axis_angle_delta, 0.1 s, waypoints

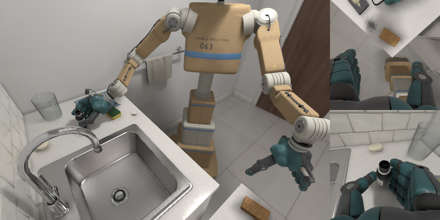R 442 -711 70, 42 -73 -53, -86 -51 3, 34, tips 0 -36 180, 43 24 184, 14 24 184, -14 24 184, -43 24 184. L 654 241 59, 0 0 -100, 0 -100 0, 156, tips 0 97 180, 43 -93 183, 14 -93 183, -14 -93 183, -43 -93 183. Camera 1062 -185 673, -78 -8 -62, -11 99 2

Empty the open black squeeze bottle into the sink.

right position: 1.9 2.5 4.4; rotation: 0.00 0.73 0.68 0.4; gripper: 2.0; thumb: 0.0 1.0 -0.3; index: 0.0 -0.4 -0.2; middle: 0.0 -0.4 -0.2; ring: 0.0 -0.4 -0.2; little: 0.0 -0.4 -0.2
left position: 0.0 0.1 0.0; rotation: -0.64 -0.76 0.08 0.1
